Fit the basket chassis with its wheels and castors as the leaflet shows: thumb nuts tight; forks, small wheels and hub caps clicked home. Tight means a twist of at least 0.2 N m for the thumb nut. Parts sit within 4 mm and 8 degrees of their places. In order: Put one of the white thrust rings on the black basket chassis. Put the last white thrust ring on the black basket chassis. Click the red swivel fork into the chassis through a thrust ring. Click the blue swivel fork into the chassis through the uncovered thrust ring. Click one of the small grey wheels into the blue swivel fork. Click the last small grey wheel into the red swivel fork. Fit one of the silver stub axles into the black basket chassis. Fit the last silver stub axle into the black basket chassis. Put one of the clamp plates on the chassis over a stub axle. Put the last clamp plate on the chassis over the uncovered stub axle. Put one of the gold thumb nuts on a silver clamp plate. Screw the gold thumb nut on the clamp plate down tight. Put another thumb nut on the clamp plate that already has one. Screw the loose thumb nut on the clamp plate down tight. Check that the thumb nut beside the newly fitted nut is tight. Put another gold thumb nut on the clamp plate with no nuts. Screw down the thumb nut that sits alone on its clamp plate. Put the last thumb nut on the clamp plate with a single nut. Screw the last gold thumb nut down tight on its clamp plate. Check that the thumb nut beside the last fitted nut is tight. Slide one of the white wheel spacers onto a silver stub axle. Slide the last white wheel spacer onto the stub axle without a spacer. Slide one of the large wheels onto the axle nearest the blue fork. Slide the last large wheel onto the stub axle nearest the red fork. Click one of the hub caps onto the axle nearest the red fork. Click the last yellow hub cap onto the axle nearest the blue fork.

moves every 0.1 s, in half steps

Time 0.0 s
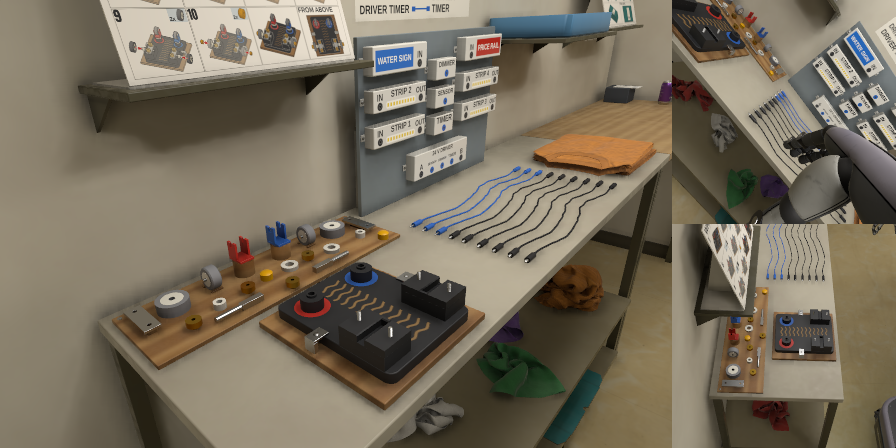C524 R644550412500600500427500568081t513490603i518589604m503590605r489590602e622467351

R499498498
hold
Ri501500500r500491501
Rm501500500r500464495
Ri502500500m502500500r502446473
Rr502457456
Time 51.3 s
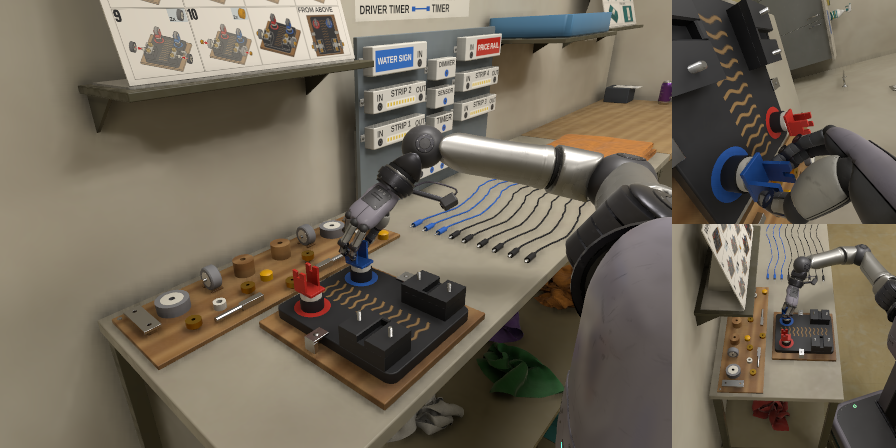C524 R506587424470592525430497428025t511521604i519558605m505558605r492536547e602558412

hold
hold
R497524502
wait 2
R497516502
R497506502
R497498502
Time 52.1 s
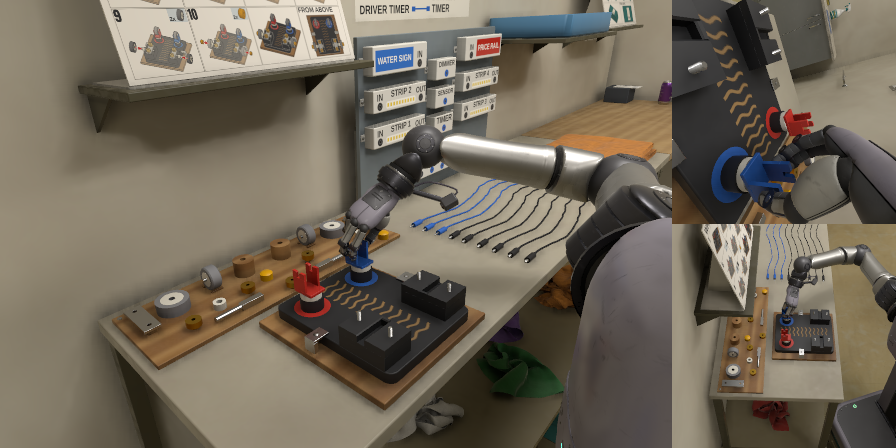C524 R506587424471592525430497428025t511521604i519558605m505558605r492536547e602558412

R497492502
R497492502
hold
hold
hold
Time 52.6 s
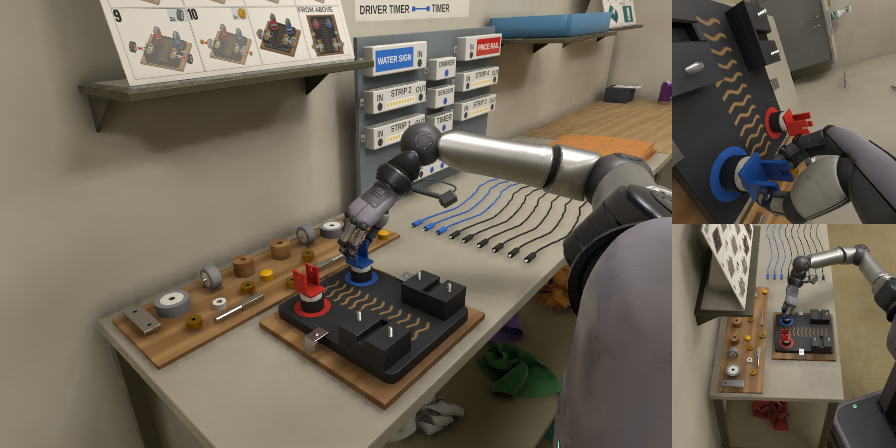C524 R506587424472593524431498428025t512521604i520558605m505558605r492536547e602558412

Rt502528489i498487496m499486494
Rt500510498i499495499m500495499
Rt500499500i500501500m500501500
Rt500498500i500502500m500502500
Rt500497500i500503500m500503500
Rt500496500i500504500m500504500
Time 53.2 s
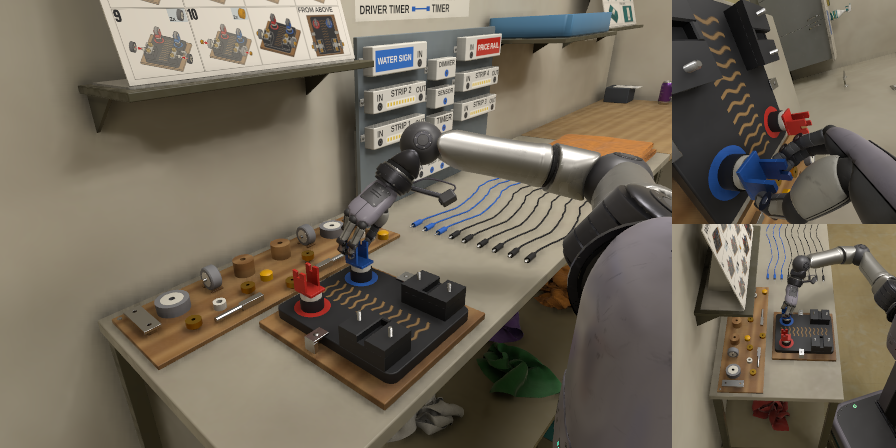C524 R506586424471593524430497428032t513517605i520561605m506561606r492536547e602558412

Rt500494500i500506500m500505500r500499503
Rt500496500i500503500r500499504
Rt500498500m500502499r500499505
Rr500499505
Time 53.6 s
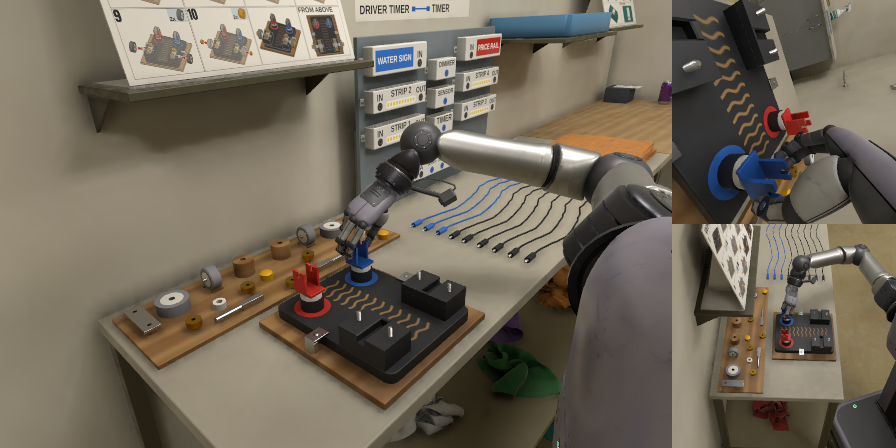C524 R505586424471593524430497428040t513513605i520565605m506566606r492535551e602558412

R499492498r500499504
R499462498
R495430503500506500500i500501500m500501500
R484426523495526496500
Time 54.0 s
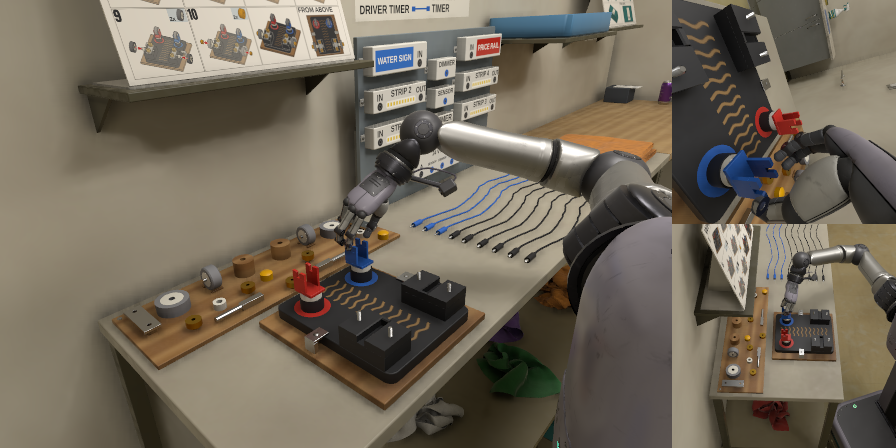C524 R505580425472593525429497429041t513513605i520565605m506566605r492534555e601557412

R469444547488550493500t500498500i500502500m500502500
R451476577482578491500i500502500
R438502600477600491500t500497500i500503500m500503500
R428518614474614491500
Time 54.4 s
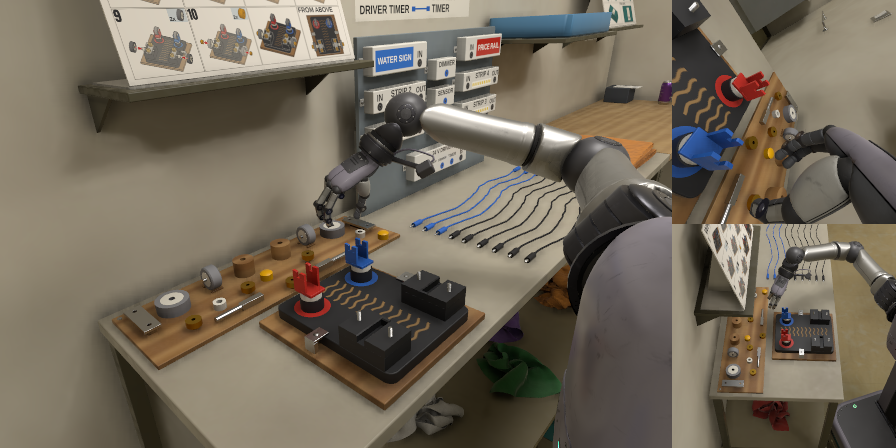C524 R500576434485596524410496457044t513511605i520568605m506568605r492534555e594552415

R426526623472620495500t500497500i500503500m500503500
R426528626473622499500
R429528626473622504500t500496500i500503500m500503500e398466517
R431530622473620506500
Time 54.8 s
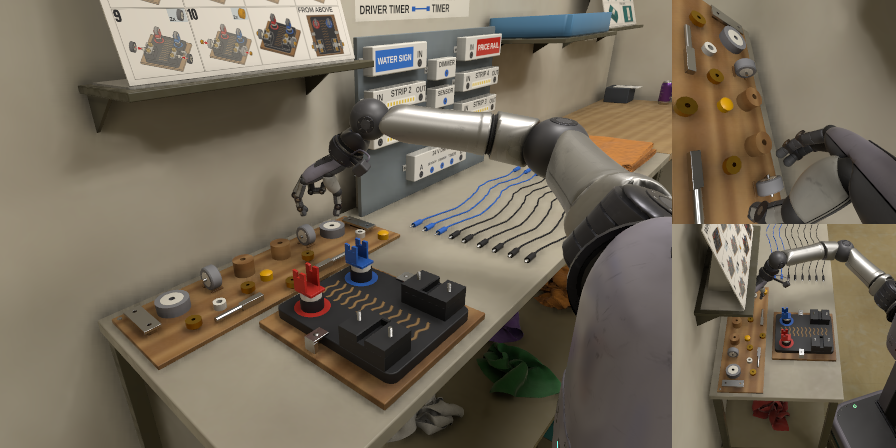C524 R487581456501599511404498528052t513507605i520571605m506571605r492534555e581545419

R435534614476612507500i500502500
R450546587483586507500
R468554556489556505500
R486546529496530505500
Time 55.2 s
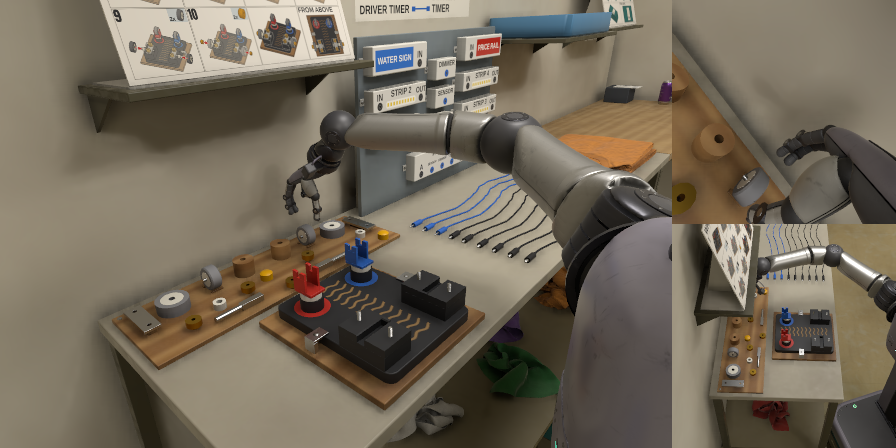C524 R480587468501600500424501565054t513506605i520572605m506572605r492534555e565543419

R496528512499514503500
hold
hold
hold
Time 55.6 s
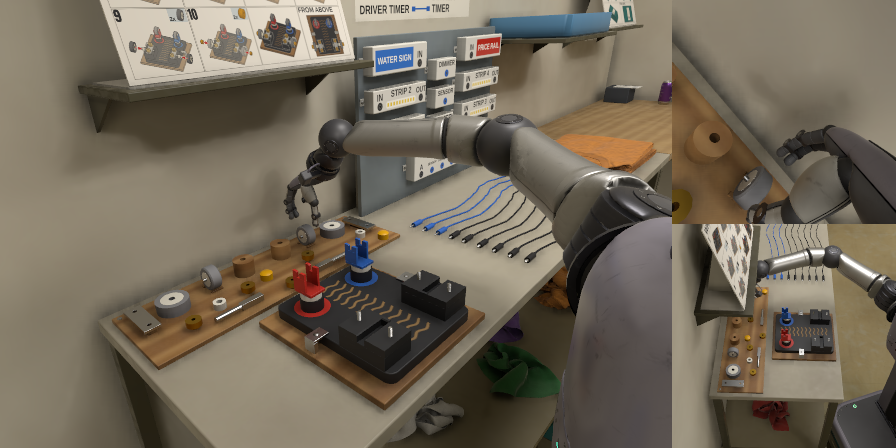C524 R479590470500600500428500570054t513506605i520572605m506572605r492534555e563544419

hold
hold
hold
hold
R502496496
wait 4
